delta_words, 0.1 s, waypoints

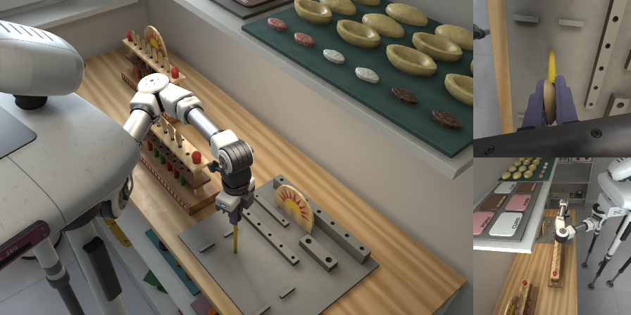R 2 931 746, 0 100 0, 56 0 83, 9. Base. Camera 1101, 0 69 72, 100 0 0

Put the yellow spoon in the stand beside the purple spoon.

R up 20 close 9 B499500500
